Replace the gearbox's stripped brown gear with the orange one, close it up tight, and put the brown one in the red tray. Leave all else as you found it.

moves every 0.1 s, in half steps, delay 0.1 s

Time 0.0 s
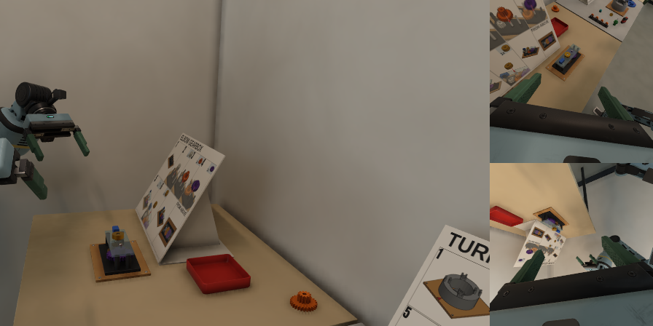C511 R410551402494564577402511483110e379550301 L389553505560564451436502423110e313581534

hold
B504501500
B514502500
B528504500
B541506500
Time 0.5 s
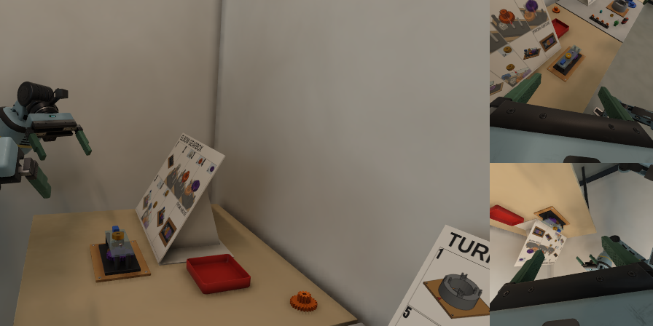C511 R413550404495564577402512483110e381550302 L392552506560564451436502423110e315581535

B551507500
B558508500
B561508499
B560508499
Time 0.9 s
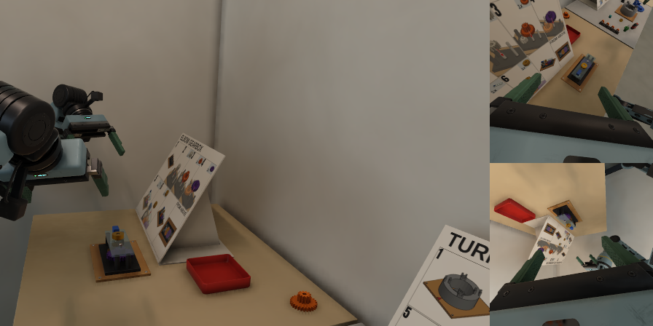C511 R434550413495564577402512483110e400550310 L413553516560564451436502423110e334581544

B554508500
B547507500
B537505500
B524503500
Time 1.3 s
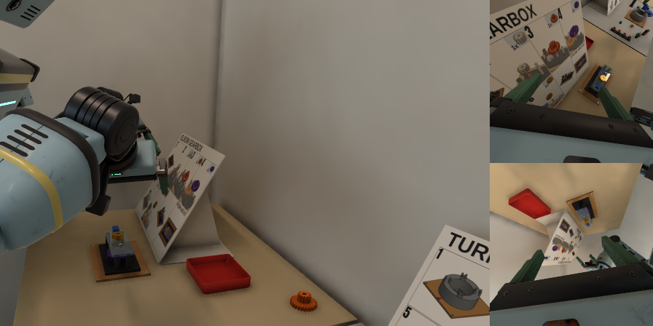C511 R456551423494564576402511483110e422550320 L435553526559564451436501423110e356581554

B510501500
hold
hold
hold
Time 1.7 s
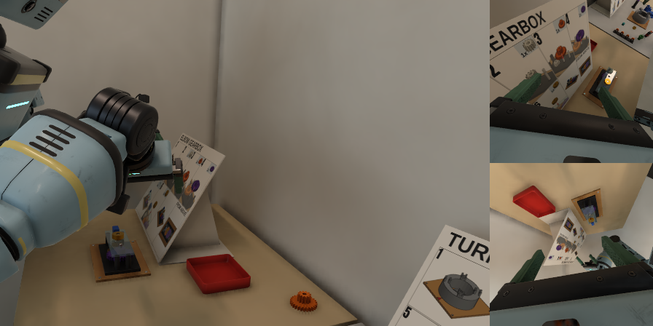C511 R459550424494564577402512483110e428550323 L438553527560564451436502424110e362581557

hold
hold
hold
hold
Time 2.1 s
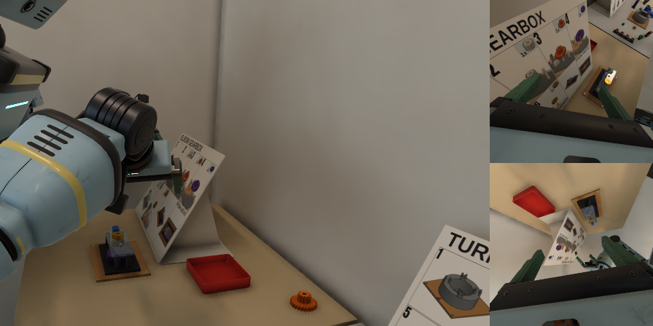C511 R459551424495564577402512483110e428550323 L438553527560564451436502423110e362581556

R497502506501504508500 L504498500500500498500
R494502515500508516500 L508494501500498496500
R489504523499514526500 L512490503497496492500
R484506532496518537500 L517484504497494488500
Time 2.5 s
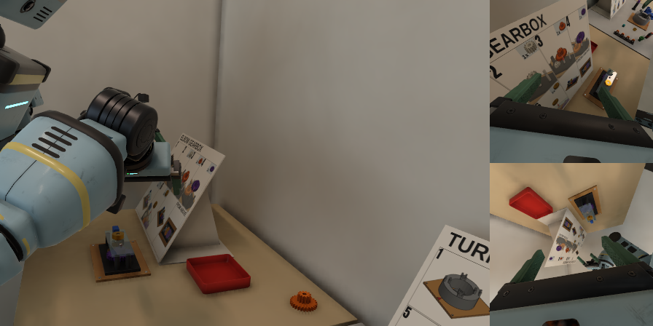C511 R458551427493564577401503488110e429551324 L440552528561562452437503423110e362581556

R477508541493522547500 L523478505496492486500
R471510550490528555500 L527472507496490482500
R470512554487530558500 L531468510494490479500
R470512556485528558500 L532464512493488477500
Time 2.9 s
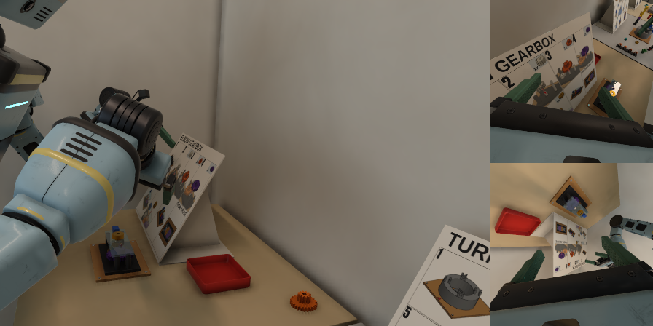C511 R453553436483564575406467507110e435554331 L445547529571553454442507419110e364582554

R470512556480528557500 L532460512493486477500
R470514556474530555500 L532456512495486474500
R470516554470530552500 L530454517495486472500
R470518554467532548500 L526454519493486473500
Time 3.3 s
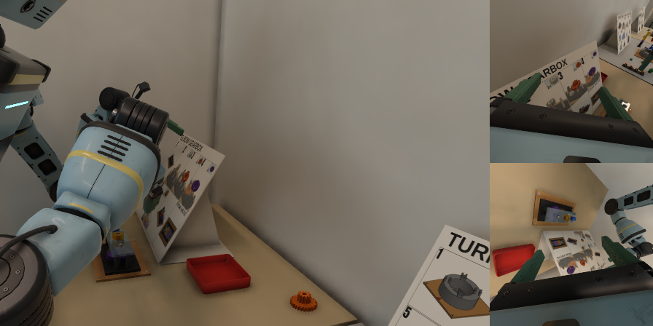C511 R446556448471567568431436534110e444557344 L452538532584537460452514413110e367584551

R470518554463532545500 L522454520493488475500
R472520552458534541500 L520456518493488477500
R473522549458536535500 L516460516494488479500
R473522547455538529500 L512464515496490480500
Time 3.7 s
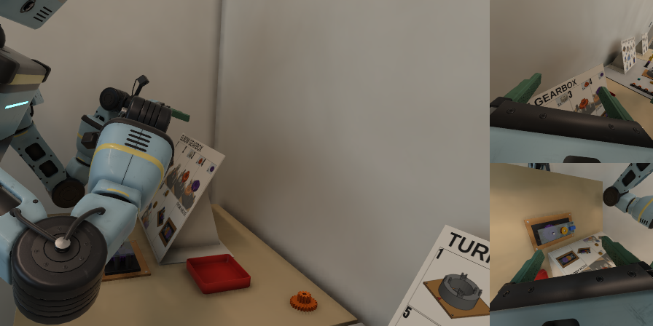C511 R440560460464575555465434567110e452556360 L456528536592519466463517408110e371586546

R477524545452540524500 L508470513496492484500
R479526543452544520500 L507474511496492486500
R482526538453546511500 L505482507
R484526534454546505500 L502490504499498494500
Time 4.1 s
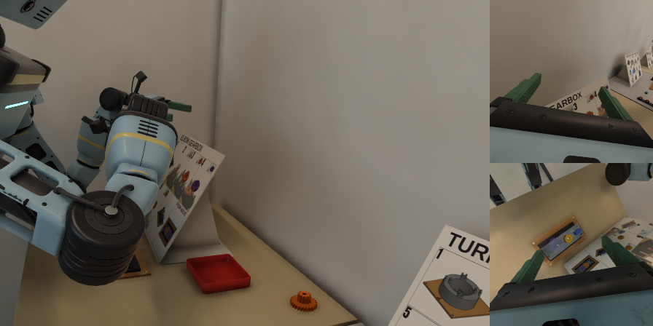C511 R435566469466586538499460592110e458553377 L458522539596507472471518406110e373587543

R487528530456548499500
R489530527457552495500e508470570 L500500502
R493530523462554488500e509458563
R494530519466554482500e509450559
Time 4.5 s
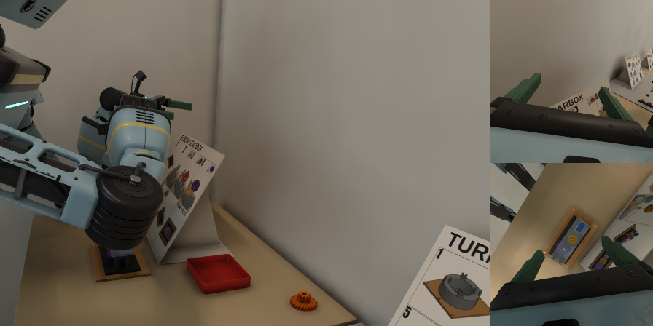C511 R432572476478596518534490593110e460547393 L458521539596506472472518406110e373587542

R496530515469550479500e506450556
R499528510476544481500e500466548
R499530508486530483500
R497532508493516491500
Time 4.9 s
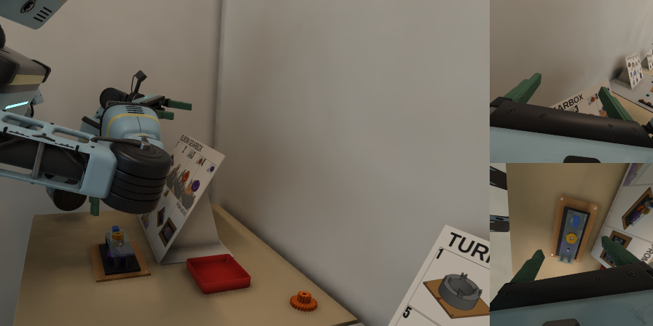C511 R432578478497600502564501577110e461538405 L458521539596506472472518406110e374587543

R498530504498508496500
R498522502
R500512500
hold
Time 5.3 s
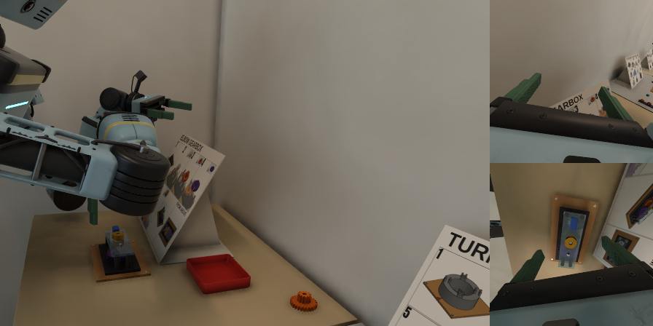C511 R431584479500600500568500573110e460540408 L458521539596506472472518406110e374587543

hold
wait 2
R500510498500500500460
R502520496498500498460
R503526494498500498460
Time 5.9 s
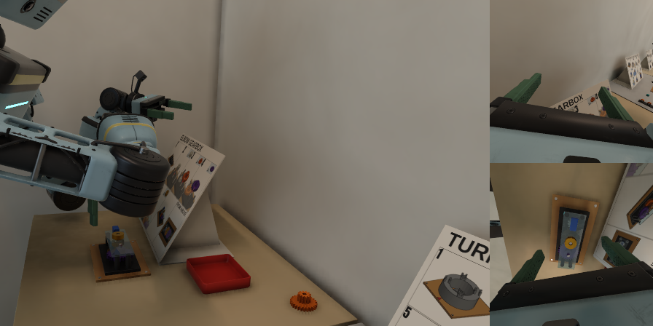C511 R431586479500600500568500573096e460541407 L458521539596506472472518406110e373587543

R503526494500500500460
R502528496500500500460
R500528498500500500473
R500526500
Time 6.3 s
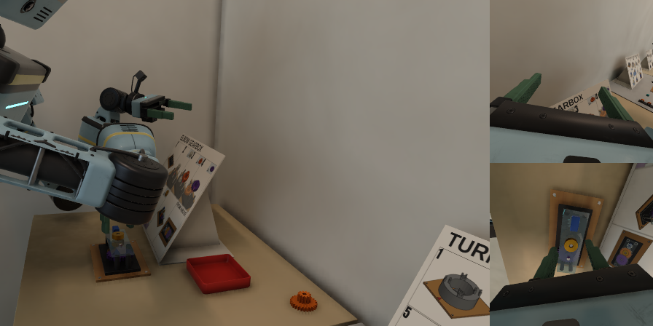C511 R432591478501600499568500573045e459543406 L458521539596506472472518406110e373587543

R502520500
R500512498
hold
R500500500
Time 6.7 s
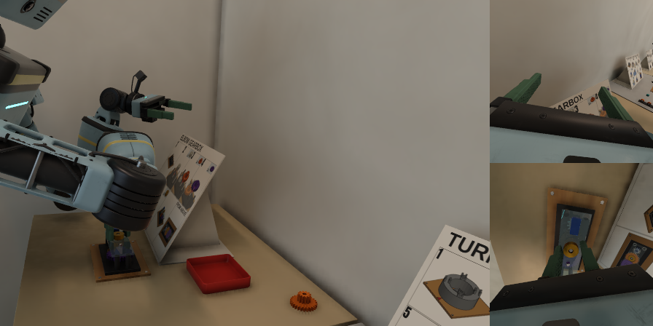C511 R432595478501600499568500573033e459546405 L458521539596506472472518406110e373587543

R500500500500500500487
hold
R500500500
hold
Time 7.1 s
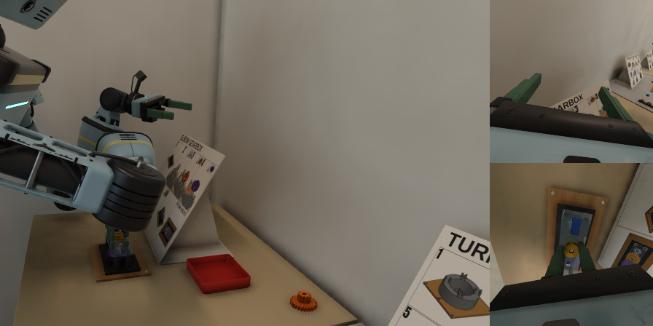C511 R432595478501600499568500573025e459546405 L458521539596506472472518406110e373587543

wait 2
R500500500500480500500
R500500500500456500500
R500500502500424500500
R500500502498400500500
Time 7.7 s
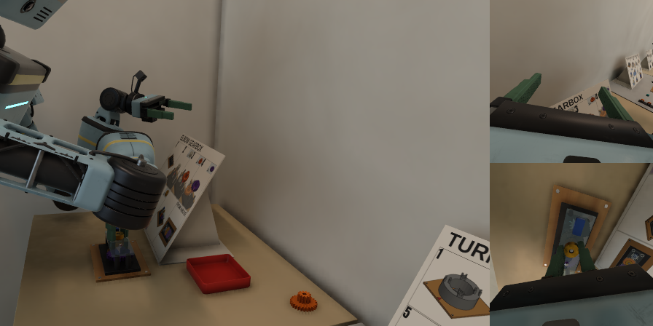C511 R432595477501600499556500583025e459545405 L458521539596506472472518406110e373587543

R500500502500388498500 L500500500
R500500502500386500500
R500500502500384500500
R500500502500384500500e507470505
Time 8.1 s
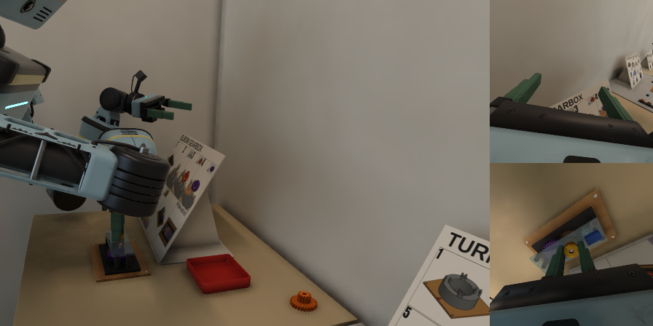C511 R432595477501600499480501598025e461540406 L458521539596506472472518406110e374587543

R500500502500386500500
R500500502500386500500
R498500504500386500500
R498500504500384500500
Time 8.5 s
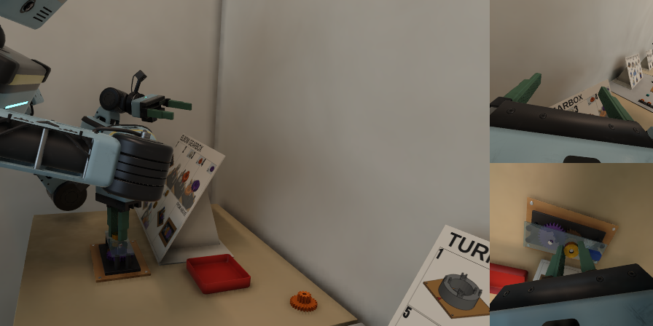C511 R432595477501600499413501549025e462534407 L458521539596506472472518406110e374587543

R498500504500384500500
R498500504500384500500
R498500504500386500500
R498500504500386500500e501476508
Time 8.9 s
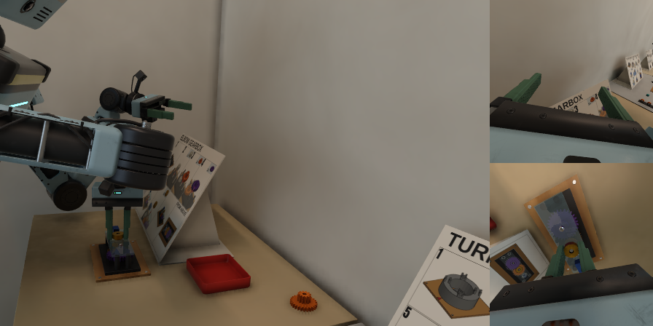C511 R432595477501600499406500466025e462530407 L458521539596506472472518406110e374587543

R496500504500384500500
R496500504500384500500
R496500504500384500500
R496500504500386500500
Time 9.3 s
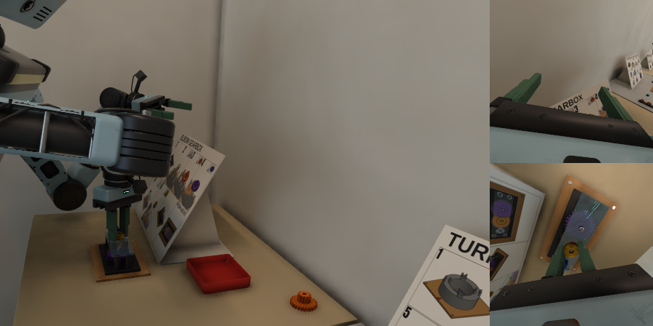C511 R432595477501600499465499406025e463526408 L458521539596506472472518406110e373587542

R496500502500384500500
R496500502500386500500
R496500502498384500500
R496500502498386500500
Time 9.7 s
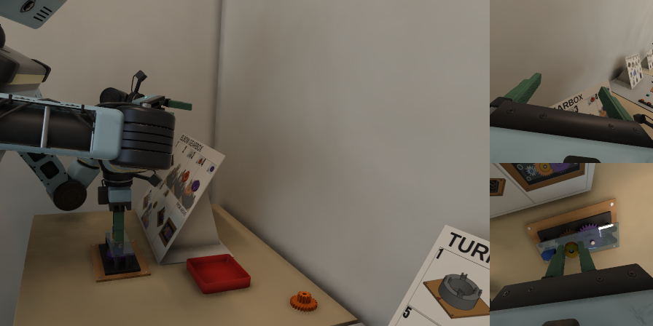C511 R432595477501600499548499412025e463524409 L458521539596506472472518406110e373587542

R496498502498386500500
R496498502500390500500
R496500502500406500500e499486506
R496500502500432500500
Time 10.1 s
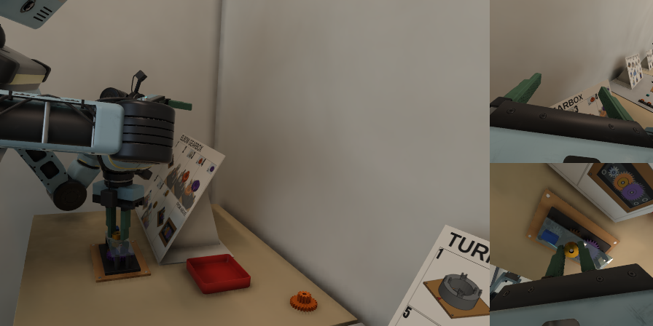C511 R432595477501600499597499477025e463522409 L458521539596506472472518406110e373587542

R496500502500462500500
hold
hold
hold
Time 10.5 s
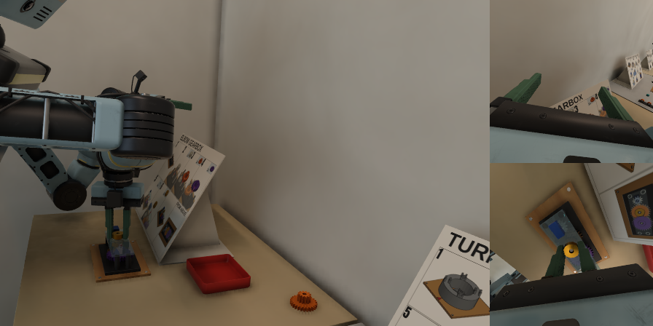C511 R432595477501600499600499510025e463520410 L458521539596506472472518406110e373587542

R498500500500516500510
R500500500500536500508
R502500500500570500500
R502500500500598500500
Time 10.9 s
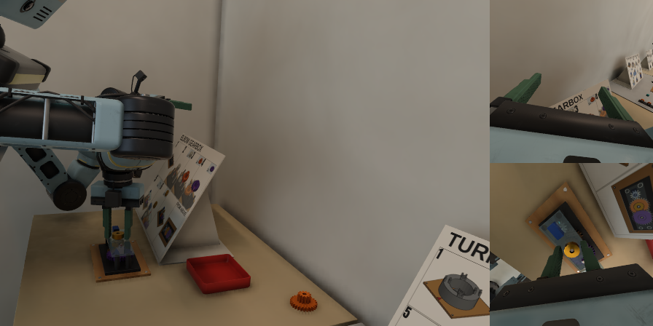C511 R432595477501600499600499497033e463520410 L458521539596506472472518406110e373587542

R500500498500610500500
R500500500500614500500
R500500500500616500500
R500500500500616500500e500506500
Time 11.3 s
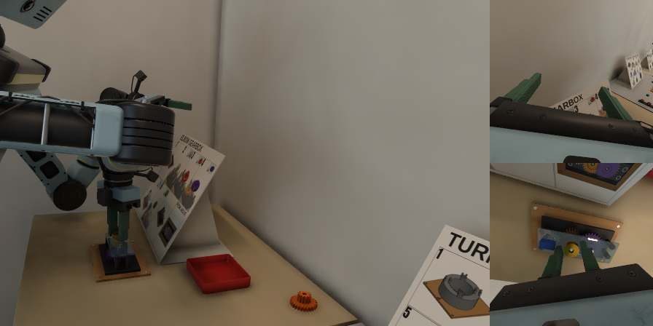C511 R432595477501600499569499428033e463523409 L458521539596506472472518406110e373587542

R500500500502614500500
R500500500502614500500
R500500500500614500500
R500500500500614500500
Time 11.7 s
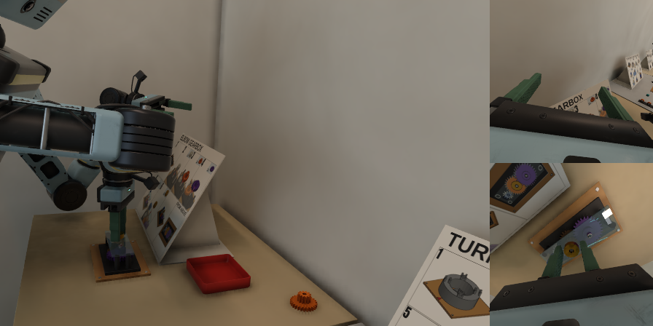C511 R432595477501600499491499400033e463525408 L458521539596506472472518406110e374587543

R500500500500614500500
R500500500500614500500
R502500500500614500500
R500500500502614500500
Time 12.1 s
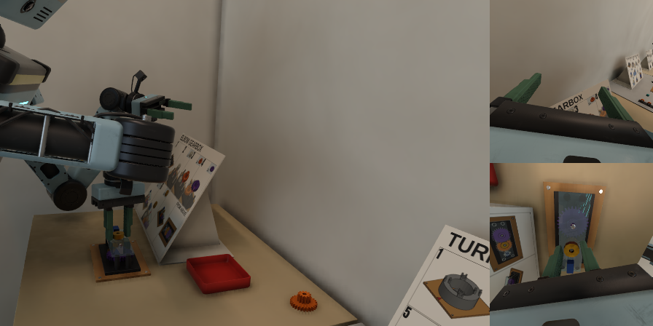C511 R432595477501600499419500442033e463529408 L458521539596506472472518406110e374587543

R500500500500614500500e498512498
R500500500500614500500
R500500500500614498500
R500502498500614498500
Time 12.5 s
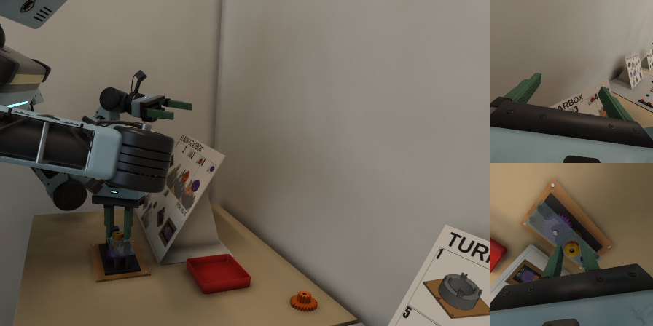C511 R432595477500600499403501523033e462532407 L458521539596506472472518406110e373587542

R500502500500614500500
R500500500500614500500
R500500500500614500500
R500500500502612500500
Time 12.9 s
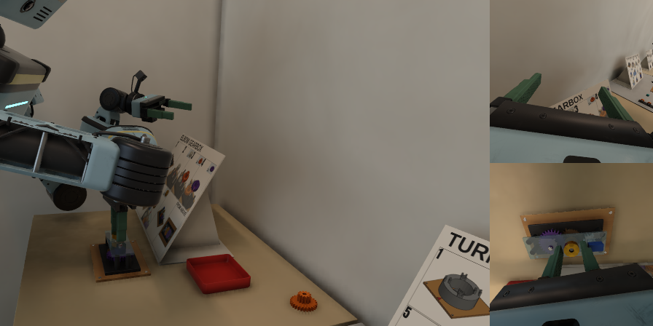C511 R432595477501600499454501589033e461537406 L458521539596506472472518406110e373587542

R500500500500614500500e496520496
R500500500500612500500
R500500500500588500500
R502500500500564500488
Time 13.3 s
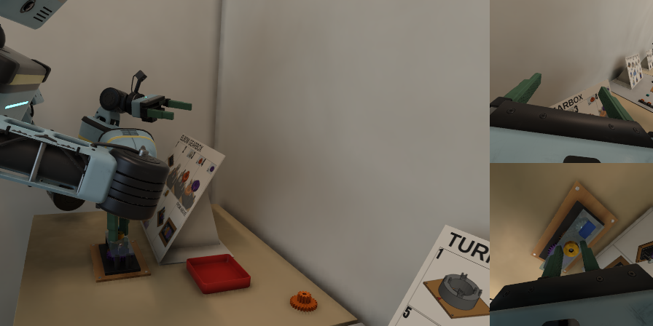C511 R432595477501600499543501590033e460543405 L458521539596506472472518406110e373587543

R500502500500538500500
R500500500
R500500500500486500500
R500500500500458500500
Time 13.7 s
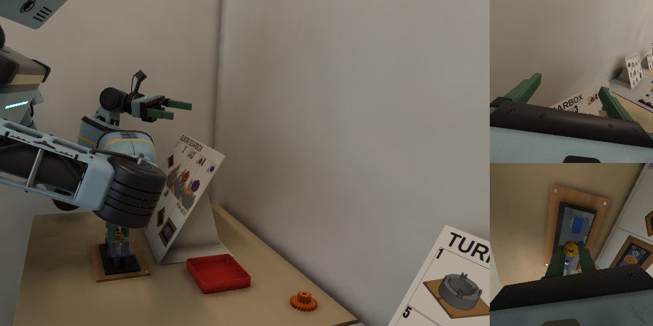C511 R432595477500600499563501578025e459544405 L458521539596506472472518406110e373587543

R500500500500426500495
R500500500500400500500
R500500500500390500500
R500500500500388500500e508468503
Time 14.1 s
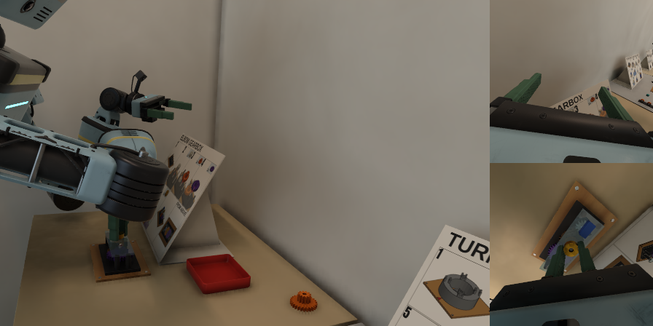C511 R432595477501600499517501599025e460541405 L458521539596506472472518406110e373587543

R500500500500386500500
R500500500500386500500
R500500498500386500500
R500500498500386500500
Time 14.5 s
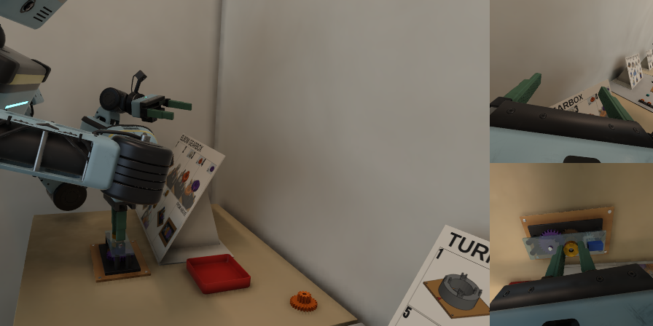C511 R432595478501600499438501578025e462535406 L458521539596506472472518406110e373587542

R500500498500388500500
R500500498500386500500
R500500498500386500500
R502500498500386500500
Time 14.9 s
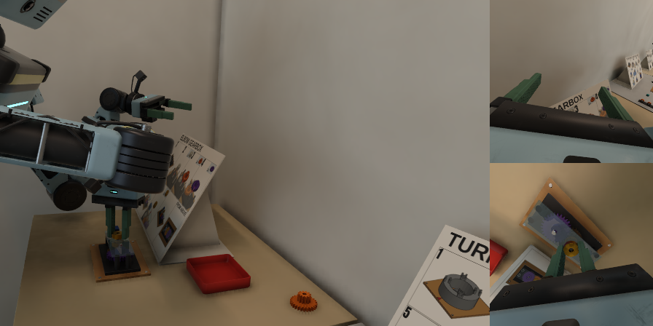C511 R432595478500600499400500494025e462531407 L458521539596506472472518406110e373587542

R502500498500386498500
R502500498500386498500e502476504
R502500498500386500500
R502500498500386498500
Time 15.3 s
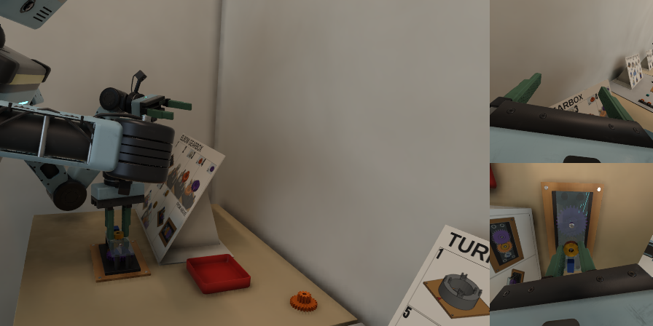C511 R432595478500600499430500428025e463528408 L458521539596506472472518406110e373587542

R504500500500386498500
R504500500498386498500
R504500500500386498500
R504500500500386500500
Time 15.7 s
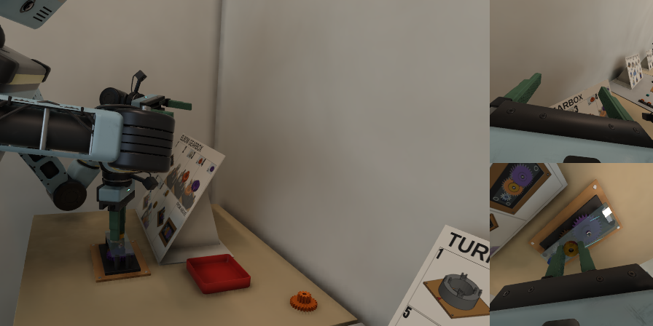C511 R432595477501600499508499400025e463525408 L458521539596506472472518406110e373587542

R502500502500386500500
R502500502500388500500
R502500502500386498500e499480508
R502500502500390498500
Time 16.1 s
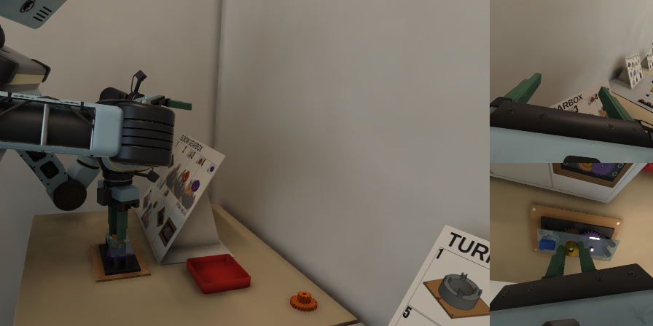C511 R432595477500600499580499440025e463522409 L458521539596506472472518406110e373587542

R502500504500408500500
R500500504500432500500
R500500504500464498500
R500500504500488500500
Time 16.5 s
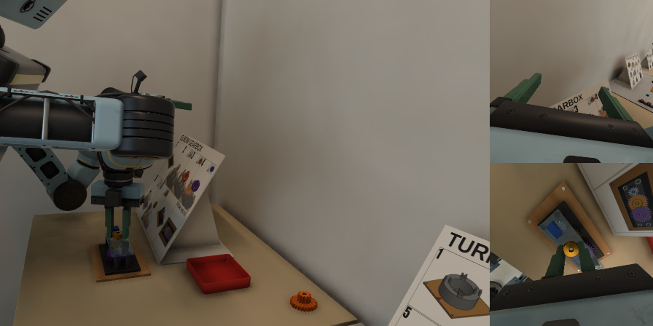C511 R432595477500600499600500504025e463520409 L458521539596506472472518406110e373587542

hold
hold
R500500500500500500500
hold
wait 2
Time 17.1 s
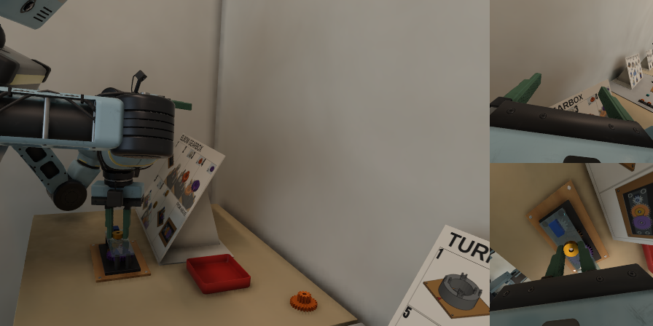C511 R432595477501600498599500511025e463520409 L458521539596506472472518406110e373587543

R500500502502518500510
R498500502502538500508
R498500502500570500500
R500500502500598500500
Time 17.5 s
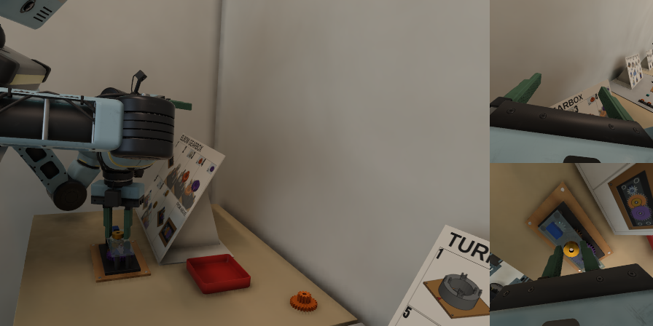C511 R432595477501600499600499491033e463520409 L458521539596506472472518406110e373587543

R502500502500610500500
R500500500500614500500
R500500500500614500500
R500500498500614500500
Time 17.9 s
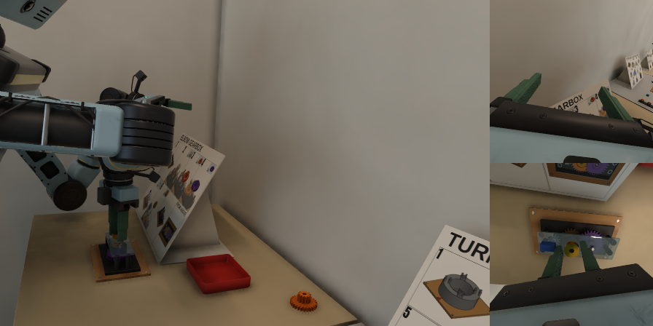C511 R432595477500600499560499420033e463523409 L458521539596506472472518406110e373587543

R500500498500614500500e500506498
R500500500500614500500
R500500502500614498500
R500500500500614498500
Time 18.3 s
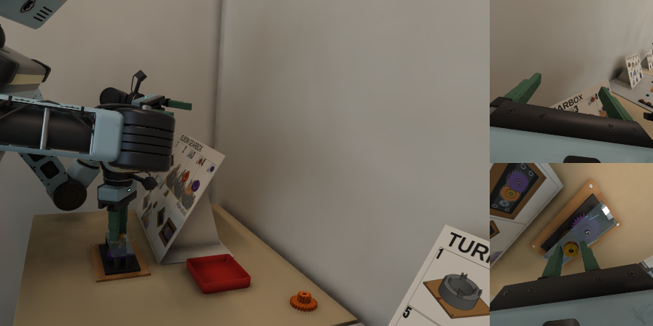C511 R432595477500600499479499402033e463525408 L458521539596506472472518406110e373587543

R500500500502612500500
R500500500502612500500
R500500500500614500500
R500500500500614500500
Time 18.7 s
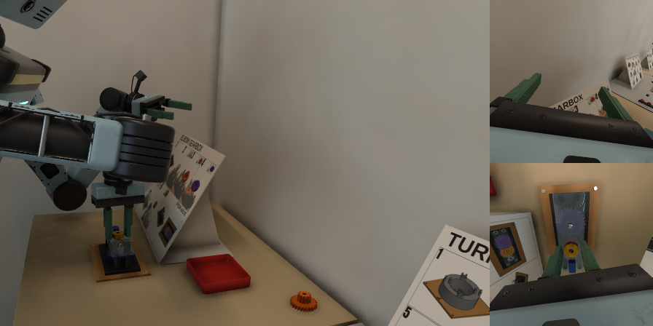C511 R432595477501600499413500450033e463528407 L458521539596506472472518406110e373587542

R500502500500614500500
R500500500500614500500e498512498
R500500500500616500500
R502500500500616498500
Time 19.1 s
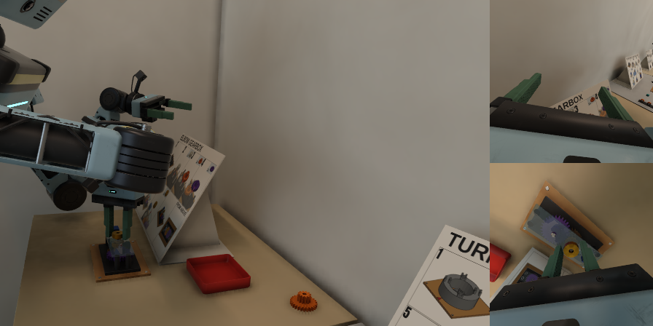C511 R432595477501600499406501534033e462532407 L458521539596506472472518406110e373587542

R500502498500612500500
R500500500502612500500
R500500500500614500500
R500500500500614500500
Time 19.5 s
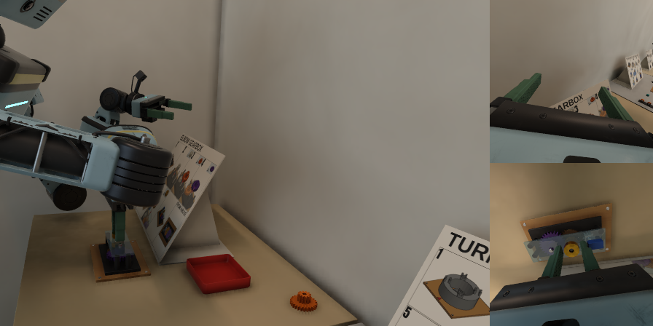C511 R432595477501600499463501593033e461536406 L458521539596506472472518406110e373587542

R500500500500614498500
R500500500500610500500e496518498
R500502500500590500500
R502500500500566500488
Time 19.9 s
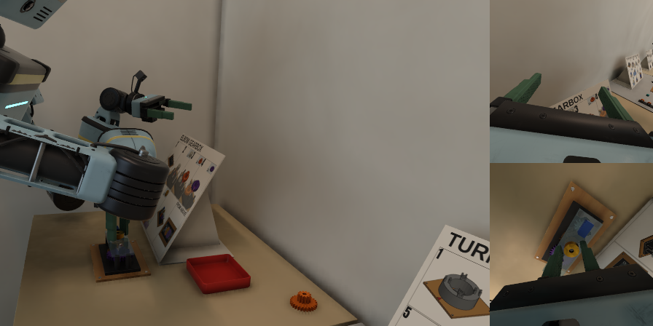C511 R432595477501600499543500590033e460541406 L458521539596506472472518406110e373587542

R500500500500536500500
R500500500
R500500500500486500500
R500500500500460500500
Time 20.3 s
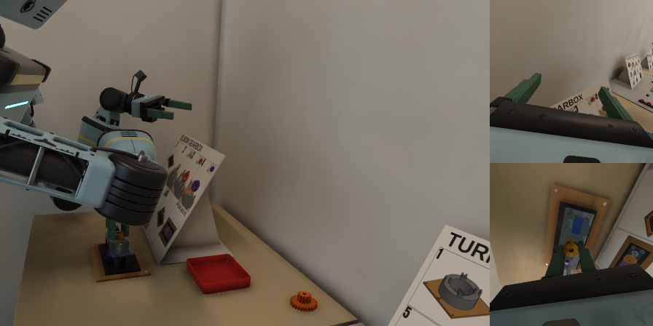C511 R432595477501600499561500579025e459543405 L458521539596506472472518406110e374587543

R500500500500426500495
R500500500500400500500
R500500500500390500500
R498500500500386500500
